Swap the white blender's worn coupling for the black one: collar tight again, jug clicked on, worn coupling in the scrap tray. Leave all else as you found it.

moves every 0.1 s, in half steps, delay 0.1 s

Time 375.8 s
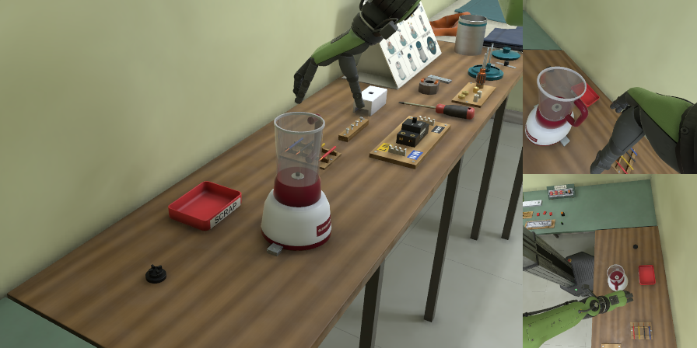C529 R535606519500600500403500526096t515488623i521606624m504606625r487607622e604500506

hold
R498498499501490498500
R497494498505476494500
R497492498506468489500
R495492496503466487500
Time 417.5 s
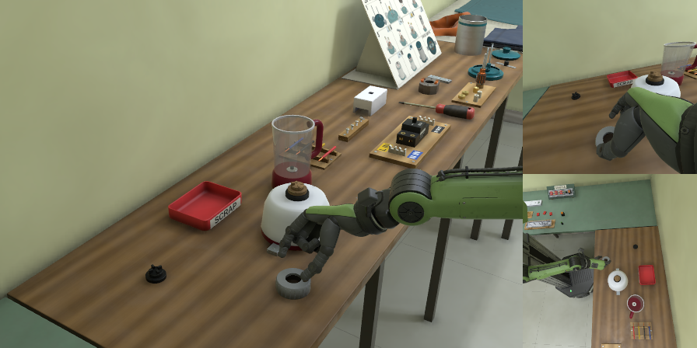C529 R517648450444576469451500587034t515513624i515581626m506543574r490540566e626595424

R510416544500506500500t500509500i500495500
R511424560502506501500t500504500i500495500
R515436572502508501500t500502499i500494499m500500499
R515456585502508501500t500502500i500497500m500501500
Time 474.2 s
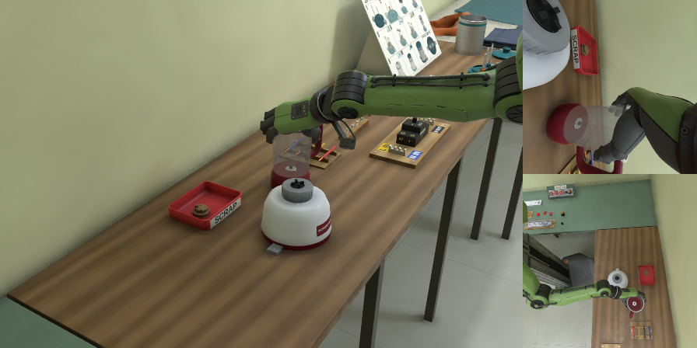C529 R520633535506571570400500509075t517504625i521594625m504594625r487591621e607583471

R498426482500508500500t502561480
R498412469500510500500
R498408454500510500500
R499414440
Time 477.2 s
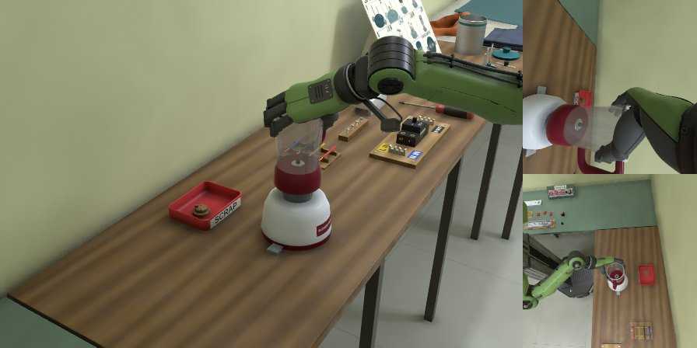C529 R520608490489571570401500484075t515504624i521594625m505594625r488592621e621585463

R501508498500498500500
R501508498500498500500
R501510498500498500500
R501510498500498500500
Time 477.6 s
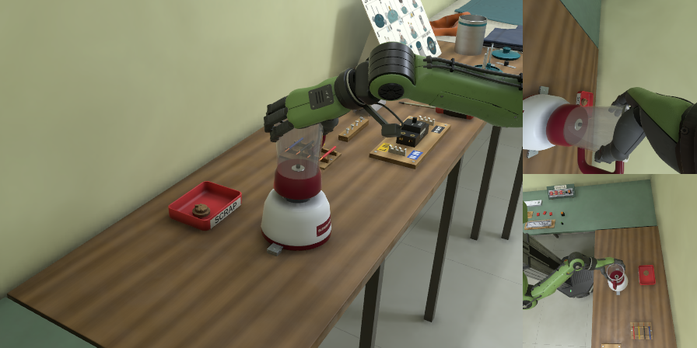C529 R520610490488571570401500483075t515504624i521594625m505594625r488592621e621585462

R498510499500498500500
R500510500500498500500
R501510498
R501508498500498500500
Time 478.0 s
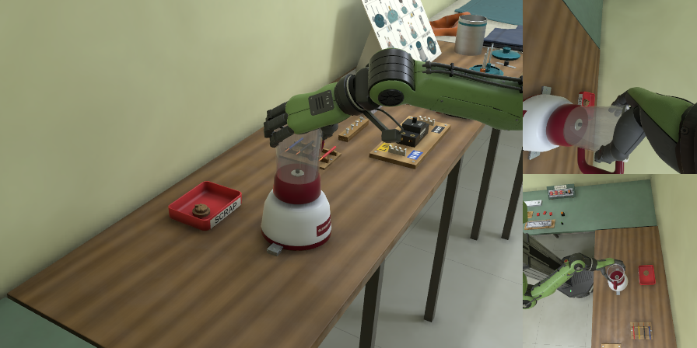C529 R520613491487571569402500481075t515504624i521594625m505594625r488592621e622586461

R501508498
R501510498500498500500
R501514498500498500500
R500516500t506561481
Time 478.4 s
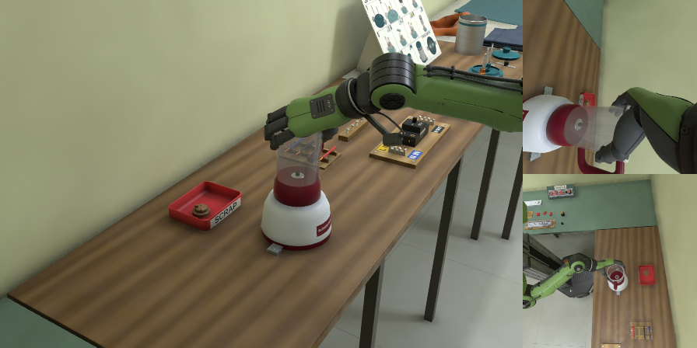C529 R520614490485571569402499480075t514504624i521594625m504594625r487592621e623586460

R500520500500498497500
R502524501
R502528501500498497500
R502532504
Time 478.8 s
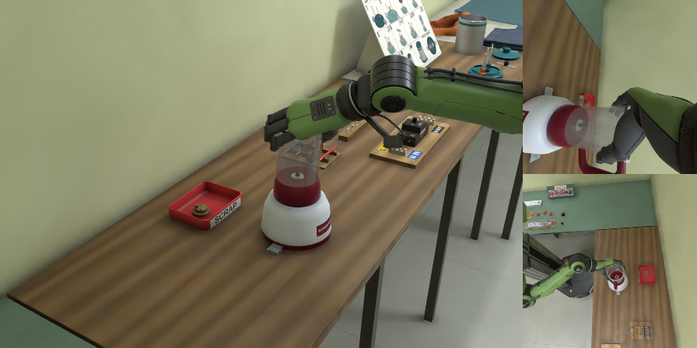C529 R520614490484570569402499479075t511504624i520593625m503594625r486592621e623586460

R502536504t509562480i500464496m501480498r502490500
R502538501498498496500
R493502503500500500500
hold
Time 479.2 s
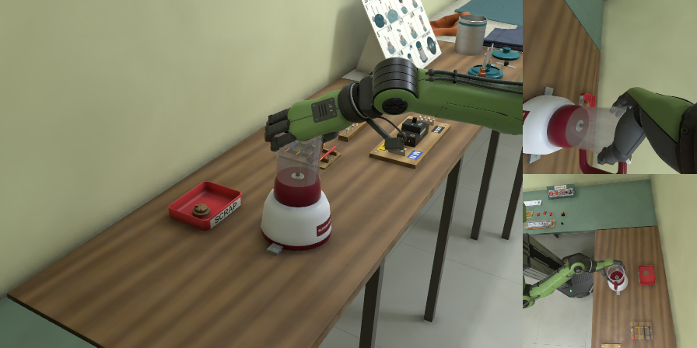C529 R520615490483570569402498479075t510504624i518593625m502594625r485592621e623586460

hold
hold
hold
hold
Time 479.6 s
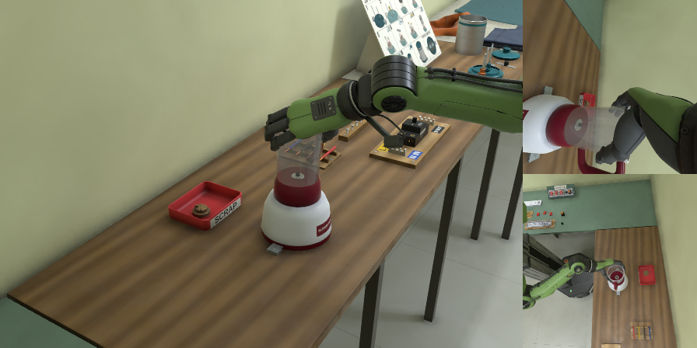C529 R520614490484570569402498479075t513503624i520593625m503593625r487591621e623586460

R494502501500500500500
R494500501
R496496499
R497492500499502502500
R499488502
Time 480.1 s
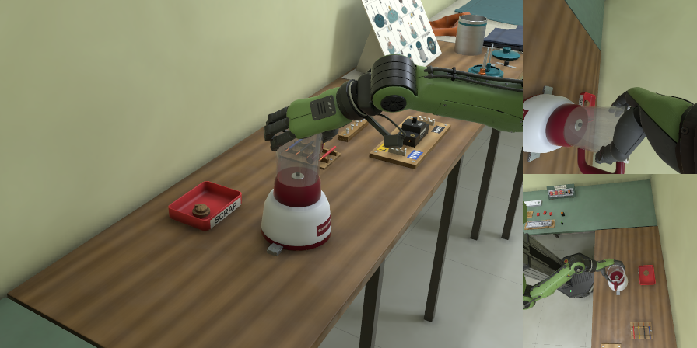C529 R520614490484570570402499479075t513503624i520593625m503594625r487591621e623585461

R499486502
hold
hold
R500492500t503549490i499472499m500485499r500493500
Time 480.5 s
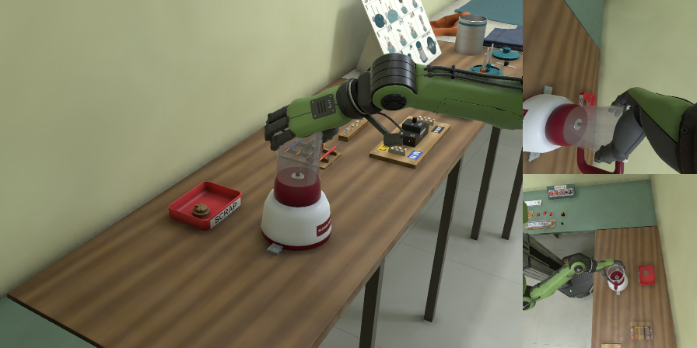C529 R520614491484570569402499479075t515503624i522593625m505594625r488592621e624585462

R500494500502500501500t500517500i499491501m500495500r500497500
R500494500t500499500i500501500m500501500r500501500
Rt500498500i500502500m500502500r500502500
R498486496t500497499i500503500m500503500r500503500
R499476492500504500500t500497499i500504500m500504500r500504500
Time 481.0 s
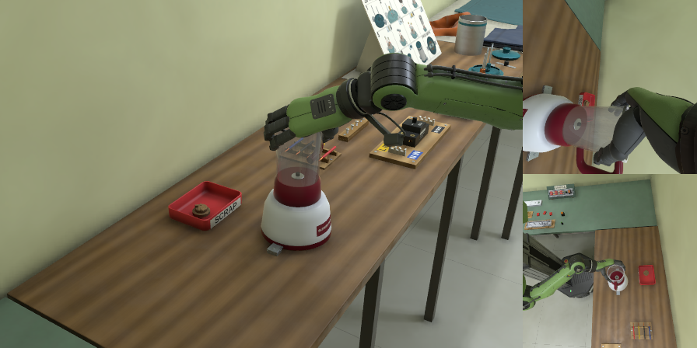C529 R520614491484570570402499479080t515500624i522595625m505596625r488593621e624585461

R499462484498506499500t500487498i499510499m499510500r500510500
R499448477500506497500t500482497
R500436476500508497500t500488499r500508500
R504432478498508499500t500498500r500505500
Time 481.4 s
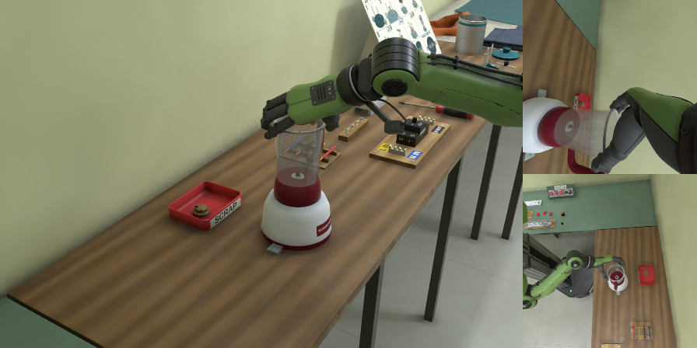C529 R520606488486570570402499482096t515489623i522605624m504604625r487602622e621586461

R506440482500508500500r500503500
R505452489500506500500t500504501
R504464495500506500500t500502501
R502478497
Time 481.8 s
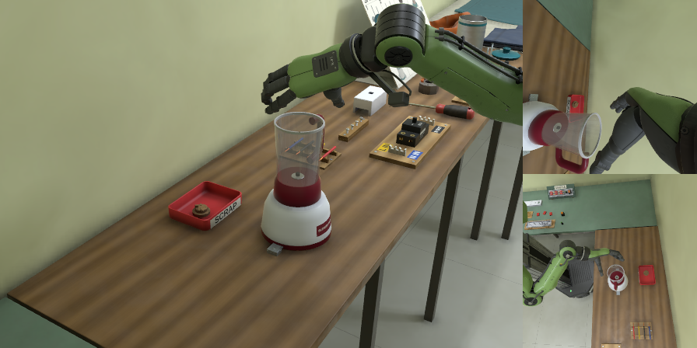C529 R521593484490570570401499487096t515486622i521605624m504606625r487607621e615587462

R501488498
R500496500
hold
hold
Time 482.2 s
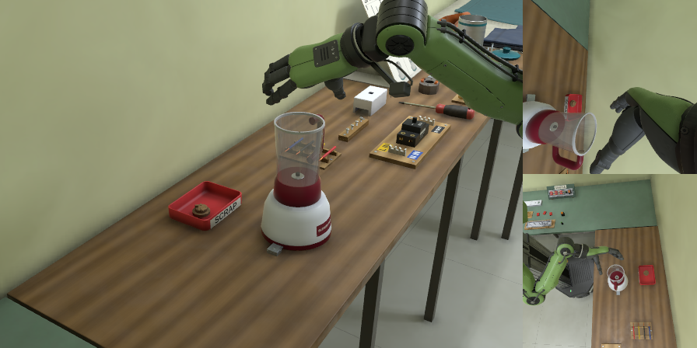C529 R521590483492570571401499489096t515488623i521605624m504606625r487607621e613588462

hold
hold
hold
hold
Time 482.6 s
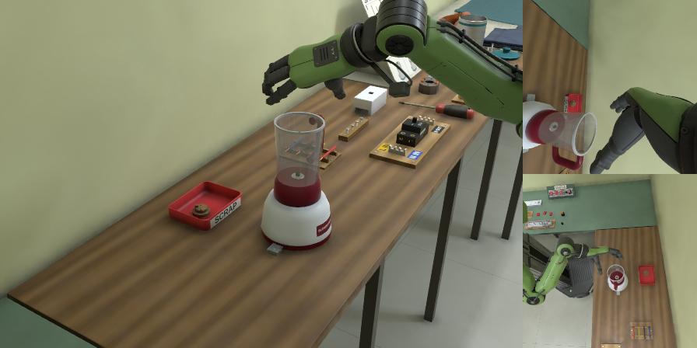C529 R521590483492570571401499489096t515488623i521605624m504606625r487607621e613588462

hold
hold
hold
hold
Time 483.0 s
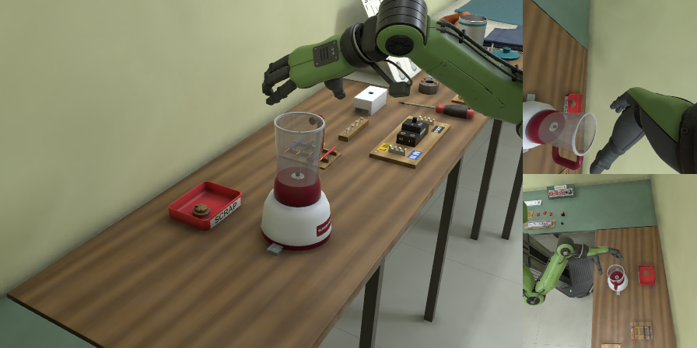C529 R521590483492570571401499489096t515488623i521605624m504606625r487607621e613588462

done
